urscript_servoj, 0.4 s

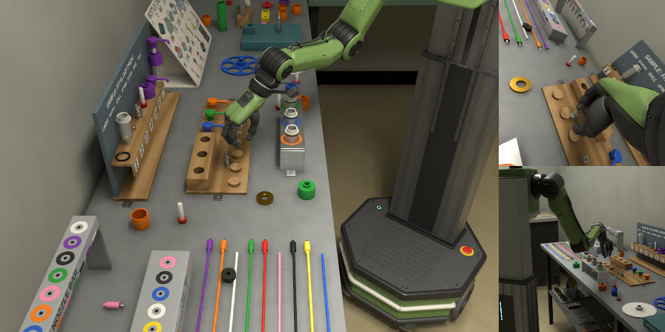R joints 18 16 84 -68 13, 579 -315 94, -4 -12 -99, 96 -27 0, 27, tips 15 25 124, 24 67 125, 6 68 125, -10 40 66. Torso joints 815. Base. Camera 1361 427 857, -58 -53 -62, -66 75 -3
servoj([0.3135, 0.2753, 1.4726, -1.1908, 0.2309])
rq_move(183)
set_thumb([0.015, 0.025, 0.124])
set_index([0.024, 0.067, 0.125])
set_middle([0.006, 0.068, 0.125])
set_ring([-0.010, 0.040, 0.066])
set_torso([0.815])
set_base([0.000, 0.000, 0.0000])

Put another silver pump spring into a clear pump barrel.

servoj([0.4229, 0.2974, 1.2322, -1.0847, 0.4456])
rq_move(180)
set_thumb([0.015, 0.025, 0.125])
set_index([0.024, 0.068, 0.125])
set_middle([0.006, 0.068, 0.124])
set_ring([-0.010, 0.040, 0.067])
